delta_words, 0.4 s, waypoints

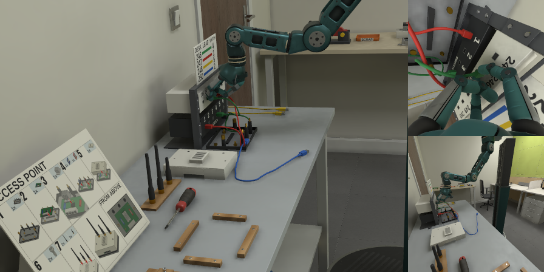R -15 601 2046, -59 77 24, -71 -64 29, 22, tips 0 29 105, 12 7 149, -14 8 150. Base. Camera 1556, -3 34 94, 100 8 0

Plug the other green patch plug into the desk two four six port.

R left 1 away 1 open 14t500500500i510506497m490506498 B500500500
